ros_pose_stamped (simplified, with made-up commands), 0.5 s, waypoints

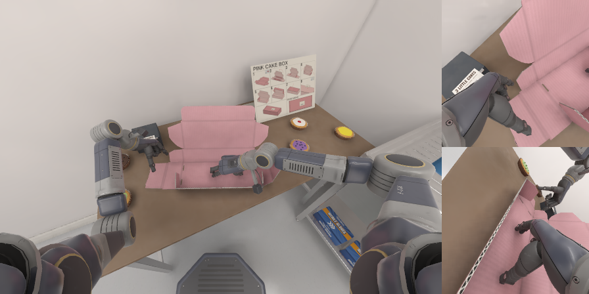R 469 -27 15, 31 3 -95, -1 100 3, 96, tips 15 -14 122, 24 105 124, 6 106 125, -10 40 66, -21 39 59. L 514 263 51, -33 -33 -89, -94 18 29, 71, tips 16 12 123, 16 -104 124, 6 -44 74, -10 -40 66, -21 -39 60. Base. Head 0 50. Camera 107 0 629, 64 0 -77, 0 -100 0
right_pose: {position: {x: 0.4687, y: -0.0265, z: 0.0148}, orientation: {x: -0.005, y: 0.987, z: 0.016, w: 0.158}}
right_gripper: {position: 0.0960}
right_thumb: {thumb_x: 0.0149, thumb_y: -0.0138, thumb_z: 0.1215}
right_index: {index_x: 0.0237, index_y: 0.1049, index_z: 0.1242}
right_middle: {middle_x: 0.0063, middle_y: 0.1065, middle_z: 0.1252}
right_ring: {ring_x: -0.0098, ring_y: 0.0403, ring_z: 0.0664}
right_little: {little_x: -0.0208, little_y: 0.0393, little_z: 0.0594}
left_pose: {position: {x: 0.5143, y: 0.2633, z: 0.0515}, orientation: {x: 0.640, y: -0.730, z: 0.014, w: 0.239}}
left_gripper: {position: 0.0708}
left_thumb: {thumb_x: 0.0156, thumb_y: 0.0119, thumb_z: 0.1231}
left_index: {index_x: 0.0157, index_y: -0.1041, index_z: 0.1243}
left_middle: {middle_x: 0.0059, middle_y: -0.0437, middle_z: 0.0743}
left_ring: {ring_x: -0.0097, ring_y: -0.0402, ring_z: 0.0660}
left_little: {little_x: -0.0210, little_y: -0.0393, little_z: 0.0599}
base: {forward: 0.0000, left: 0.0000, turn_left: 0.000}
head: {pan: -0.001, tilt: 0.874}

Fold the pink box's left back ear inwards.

right_pose: {position: {x: 0.4680, y: -0.0308, z: 0.0012}, orientation: {x: -0.009, y: 0.988, z: 0.002, w: 0.155}}
right_gripper: {position: 0.0902}
right_thumb: {thumb_x: 0.0185, thumb_y: -0.0086, thumb_z: 0.1227}
right_index: {index_x: 0.0274, index_y: 0.0910, index_z: 0.1275}
right_middle: {middle_x: 0.0063, middle_y: 0.1065, middle_z: 0.1249}
right_ring: {ring_x: -0.0099, ring_y: 0.0403, ring_z: 0.0666}
right_little: {little_x: -0.0214, little_y: 0.0394, little_z: 0.0586}
left_pose: {position: {x: 0.5057, y: 0.2391, z: 0.0514}, orientation: {x: 0.600, y: -0.763, z: 0.044, w: 0.235}}
left_gripper: {position: 0.0706}
left_thumb: {thumb_x: 0.0155, thumb_y: 0.0122, thumb_z: 0.1234}
left_index: {index_x: 0.0156, index_y: -0.1060, index_z: 0.1241}
left_middle: {middle_x: 0.0058, middle_y: -0.0433, middle_z: 0.0749}
left_ring: {ring_x: -0.0098, ring_y: -0.0400, ring_z: 0.0661}
left_little: {little_x: -0.0206, little_y: -0.0389, little_z: 0.0602}
base: {forward: 0.0000, left: -0.0001, turn_left: 0.000}
head: {pan: 0.001, tilt: 0.874}
